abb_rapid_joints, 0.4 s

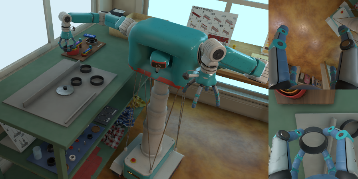R joints -46 70 53 99 82 -99 -73, 160 -687 139, 0 0 -100, 58 82 0, 58, tips 0 -35 123, 36 0 123, 0 36 123, -35 0 123. L joints 88 80 -54 97 -72 113 -47, 422 370 367, 1 0 -100, 1 -100 0, 126, tips 0 73 123, 73 0 123, 0 -73 123, -73 0 123. Torso joints 474. Base. Camera 1299 575 987, -70 -42 -58, -56 83 7
T_ROB_R: MoveAbsJ [-45.8,69.6,52.8,99.4,81.8,-99.1,-73.3], vmax, fine, tool0;
T_ROB_R: g_MoveTo 58.1;
T_ROB_R: Set_thumb [0.0,-35.2,123.2];
T_ROB_R: Set_index [36.4,0.0,123.3];
T_ROB_R: Set_middle [0.0,36.3,123.1];
T_ROB_R: Set_ring [-35.3,0.0,122.9];
T_ROB_L: MoveAbsJ [88.4,79.7,-53.5,97.2,-71.7,113.0,-46.7], vmax, fine, tool0;
T_ROB_L: g_MoveTo 126.1;
T_ROB_L: Set_thumb [0.0,72.7,123.1];
T_ROB_L: Set_index [72.8,0.0,123.1];
T_ROB_L: Set_middle [0.0,-72.8,123.1];
T_ROB_L: Set_ring [-72.8,0.0,123.1];
Set_torso [474.4];
Set_base [0.0,0.0,0.0];

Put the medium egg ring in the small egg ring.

T_ROB_R: MoveAbsJ [-55.5,59.0,63.6,99.0,79.9,-100.9,-86.7], vmax, fine, tool0;
T_ROB_R: g_MoveTo 43.7;
T_ROB_R: Set_thumb [0.0,-25.3,120.7];
T_ROB_R: Set_index [22.1,0.0,119.7];
T_ROB_R: Set_middle [0.0,21.4,119.4];
T_ROB_R: Set_ring [-21.7,0.0,119.5];
T_ROB_L: MoveAbsJ [88.4,79.8,-53.5,97.3,-71.7,113.0,-46.7], vmax, fine, tool0;
Set_base [-0.1,-0.1,0.0];
